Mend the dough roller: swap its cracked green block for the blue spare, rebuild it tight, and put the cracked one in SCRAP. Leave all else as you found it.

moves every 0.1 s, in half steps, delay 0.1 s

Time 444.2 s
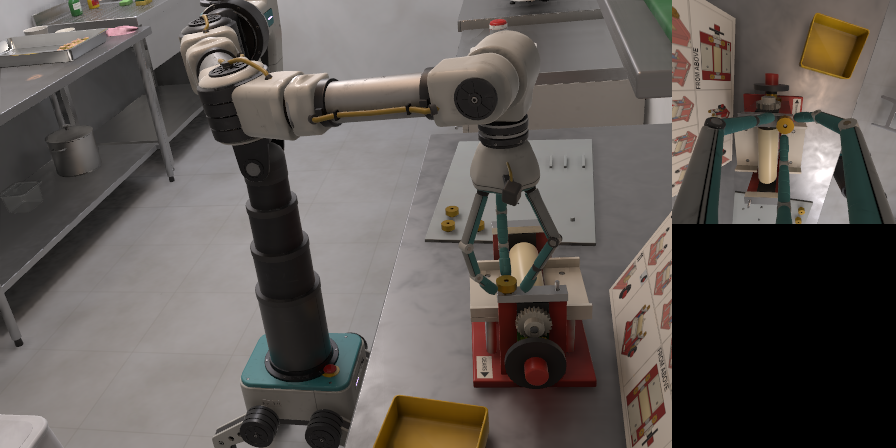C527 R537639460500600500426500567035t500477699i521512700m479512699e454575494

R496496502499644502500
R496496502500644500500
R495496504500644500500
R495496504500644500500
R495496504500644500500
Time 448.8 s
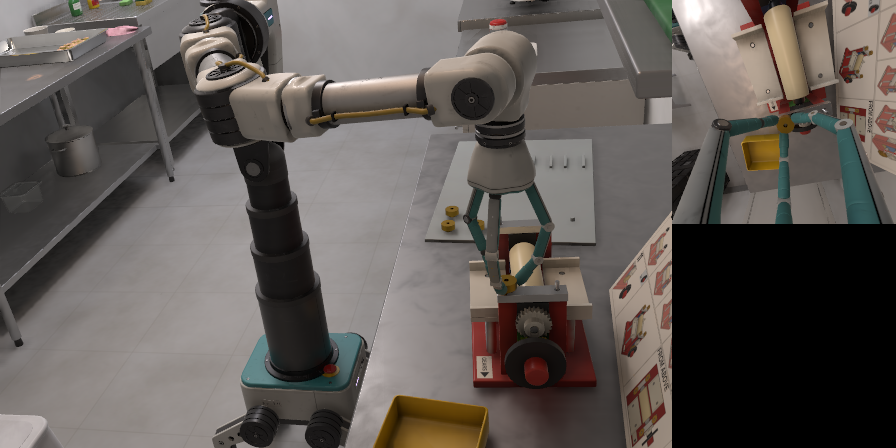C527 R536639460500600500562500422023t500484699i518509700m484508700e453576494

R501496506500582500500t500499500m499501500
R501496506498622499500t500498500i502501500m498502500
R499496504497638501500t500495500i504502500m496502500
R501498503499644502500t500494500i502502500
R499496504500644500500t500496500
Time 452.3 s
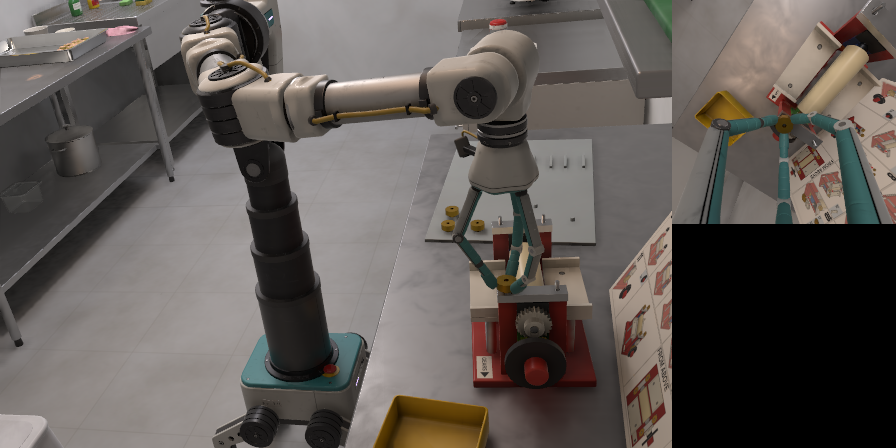C527 R537639460500600500600500497022t500484699i515509699m485509699e454576494

R498496503500454500500i478487491
R498496503500410500500
R497494501500376500500i479486491
R497494501501360498500
R499494502501356498500e504492501
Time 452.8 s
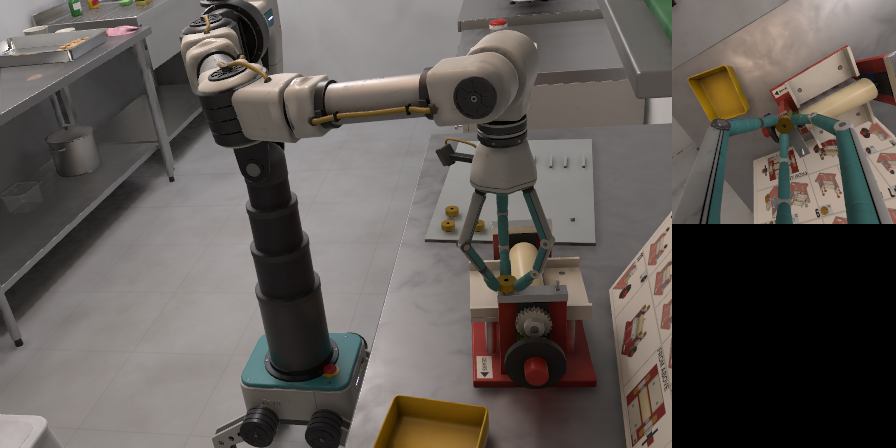C527 R537639460500600500584500555021t500484699i515509699m485509699e454576494

R499496502500356500500
R499494502500356500500
R501496503500356500500
R501494503500356500500
R501494503500356500500
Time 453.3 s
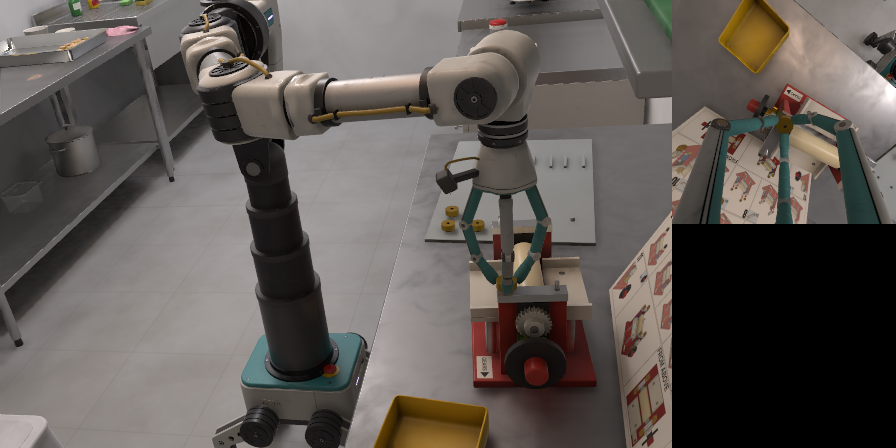C527 R537639460500600500505500600021t500484699i515510699m485509699e454575494

R501494503500356500500
R499496504500354500500
R499494504501354498500t500514495i480484491
R499494504501354498500
R499494504501356498500
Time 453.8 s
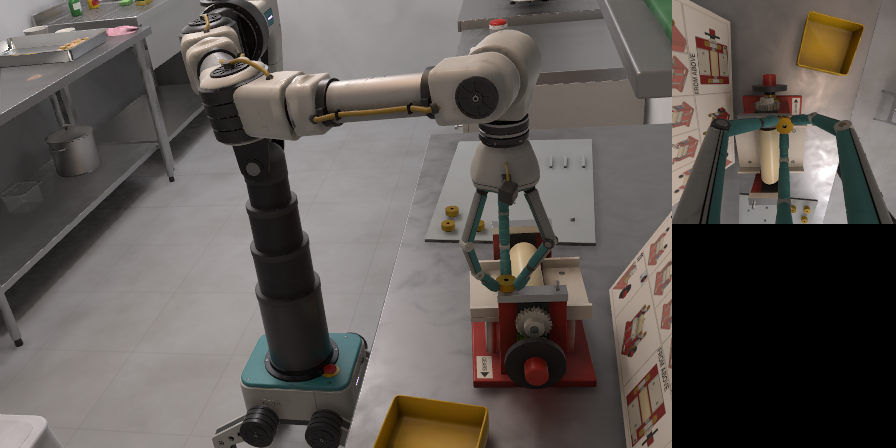C527 R537639460499600500416499554021t500484698i515510699m485509699e454575494

R499494504498356499500
R498494506498356499500
R498494506500356500500
R498494506500356500500e504496501
R498494506500354500500
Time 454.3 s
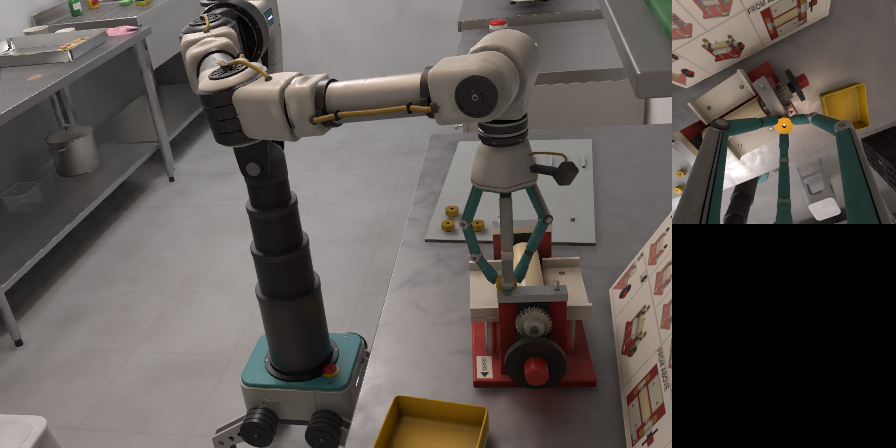C527 R537639460500600500411500455021t500484699i515509699m485509699e454576494

R498494506501354498500
R497494505501354498500
R497494505500356500500
R497494505500356500500
R497494505500356500500
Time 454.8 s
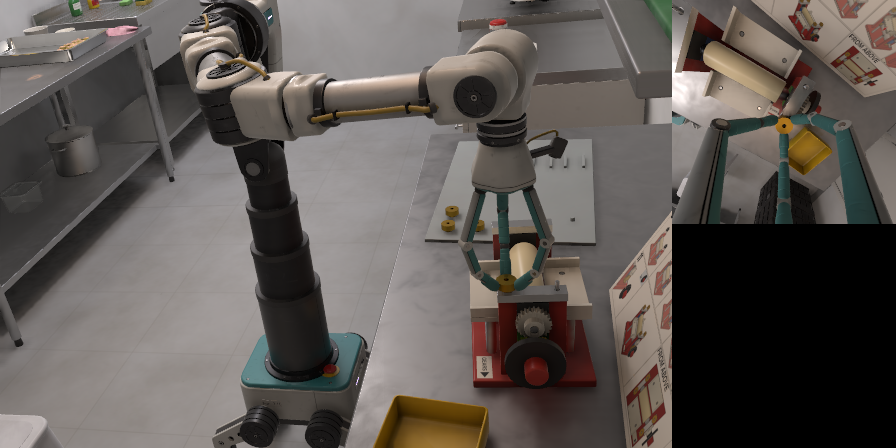C527 R537639460500600500495500400021t500484699i515509699m485509699e453575494

R498494503502362501500t500511496i485488494m516491494
R498494503500400500500t500504499i495496498m506497498
R497494505500450500500t500499500i501500500m499500500
R497494505500522500500t500499500i501501500m499501500
R497496505500584500500t500499500i502501500m499501500e507496500
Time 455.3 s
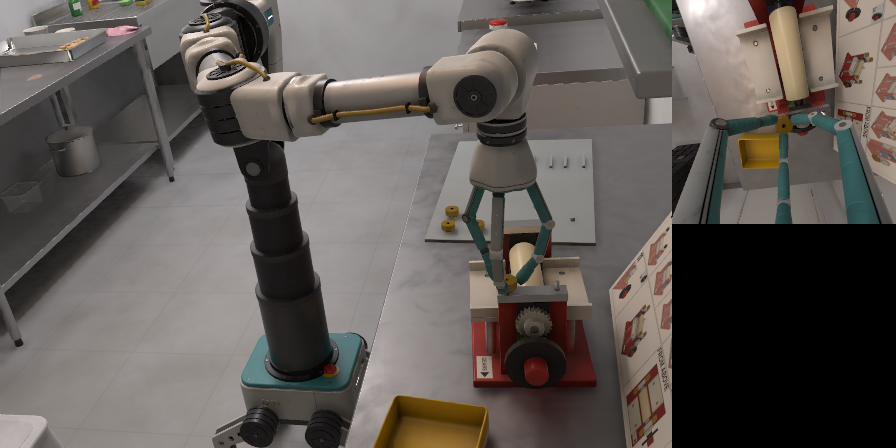C527 R537638460500600500562500422025t500482699i516510700m483509700e453575494

R499498504500624500500t500498500i502501500m499501500
R499498504500640500500t500496500i503502500m497501500
R501496503500642500500
R499496502500644500500i502501500
R499498502500644500500t500498501
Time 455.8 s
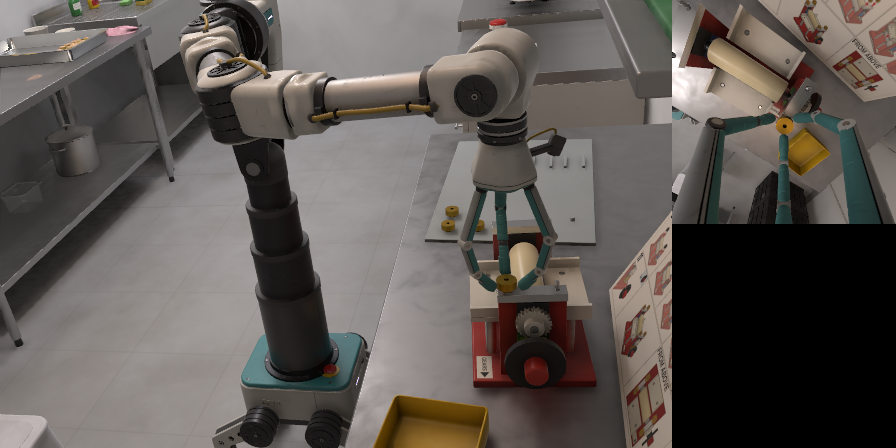C527 R537638460500600500479500402033t500478699i519512700m480511700e454575494

R498498503500644500500
R498498503500644500500
R499496502499644502500
R499496502499644502500
R499496502497644501500e509498501
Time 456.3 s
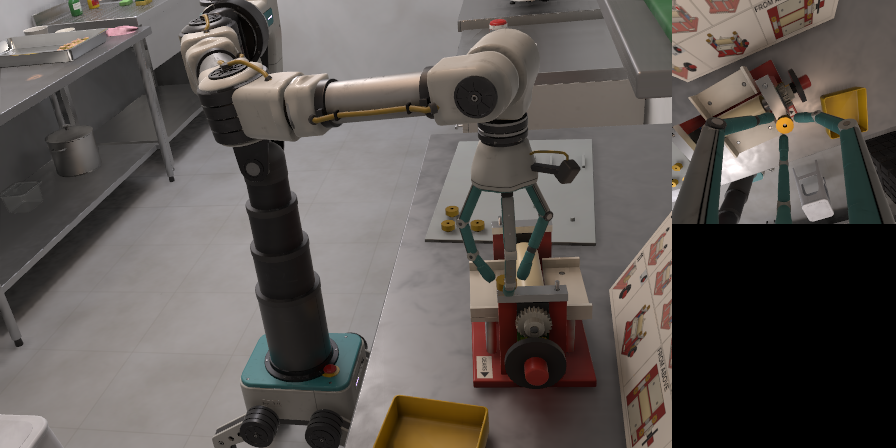C527 R537638460500600501402500479035t500476700i520512700m479511700e454576494

R499496502498644499500
R497496501498644499500
R496496502500646500500
R496498502500646500500
R496498502500644500500
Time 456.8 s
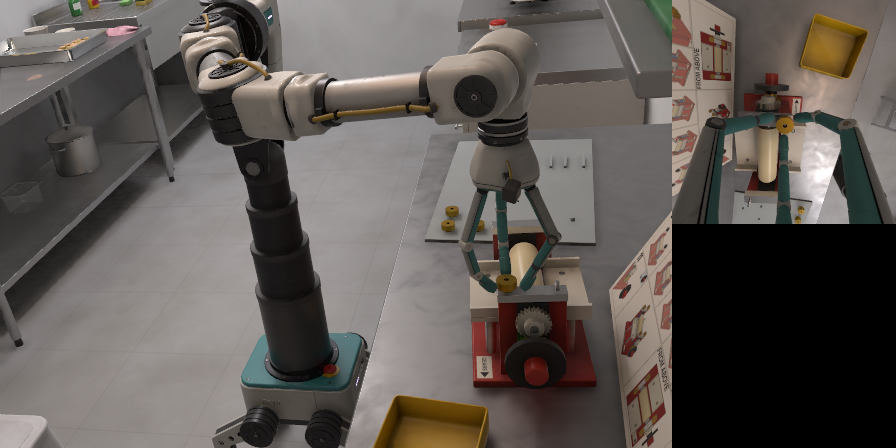C527 R537638460500600500425500567035t500476700i520512700m479511700e454575494

R496496502500644500500
R496496502500644500500e504498501
R496496502499644502500
R496496502499644502500
R497496505500644500500
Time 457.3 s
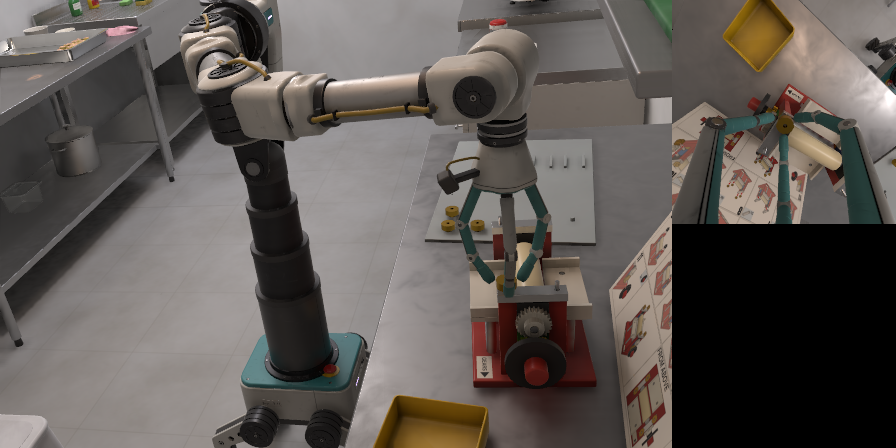C527 R537638460500600500520500598035t500476700i520512700m479511700e454575494

R497496505500644500500
R495498504500644500500
R497496505500646500500
R497498505500638500500t500504500i497498500m503499500
R497496505500600500500t500506500i495497500m505498500
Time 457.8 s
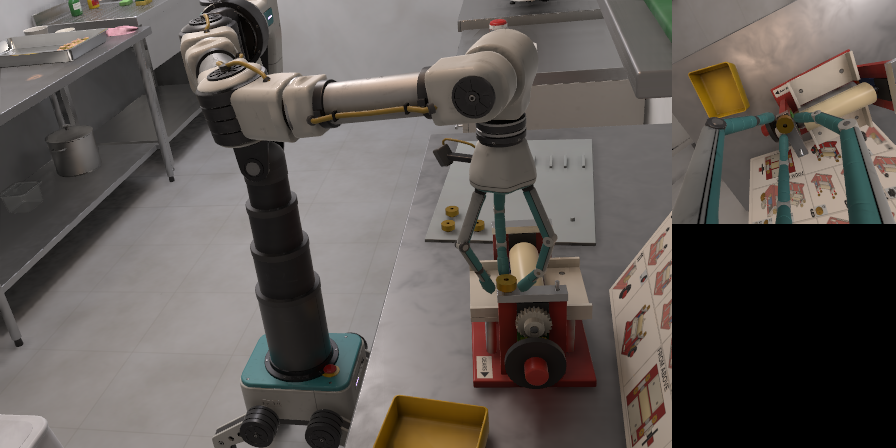C527 R536638460500600500597500522033t500478700i520512700m480511700e454576494

R497496505500558500500t500506500i495497500m505498500
R498496503t500506500i499499500m505497500
Rt500506500m501499500
Rt500502499i496498499m503498499
Rt500507497i487493496m510493496
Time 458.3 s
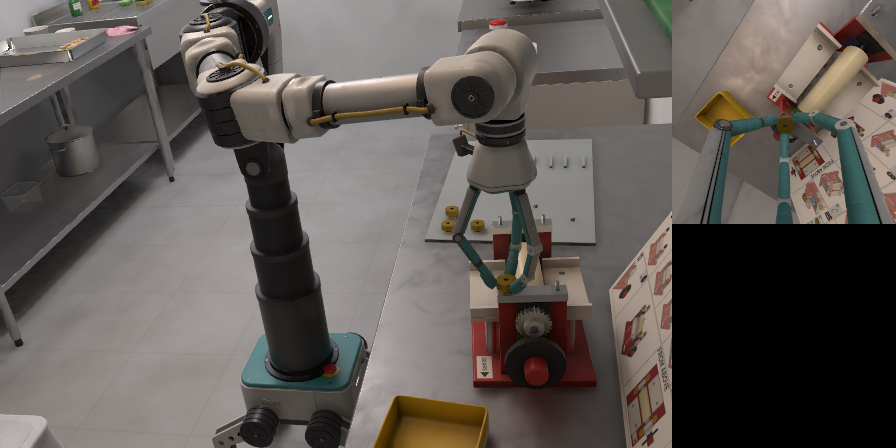C527 R536638460500600500600500497024t500484700i518510700m484510700e453576494

Rt500513495i480489493m518488493
Rt500514495i479489492m519488492
R498496503498474499500t500511496i483493494m515490494
R499496502498430499500e504494501
R499496502500390500500
R500496500500366500500t500513496i482490493m518491493
